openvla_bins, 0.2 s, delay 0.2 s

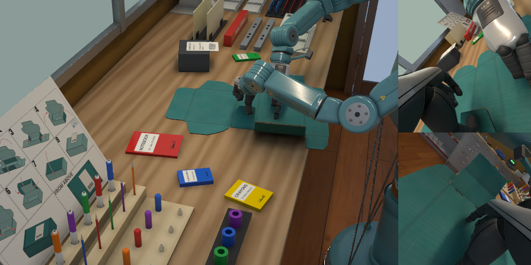R 251 -81 1701, -1 84 54, -26 52 -81, 73, tips 15 -15 121, 16 104 124, 6 43 75. L 131 -82 1644, -6 72 69, 31 67 -67, 28, tips 18 -18 106, 16 -78 108, 6 -44 74. Base. Camera 879, 1 -84 -55

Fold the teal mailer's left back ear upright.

128 128 128 128 128 128 156 128 128 128 128 128 128 128 128 128 129 133 130 128 129 128 81 127 129 128 128 128 128 128 128 128 128 128 128
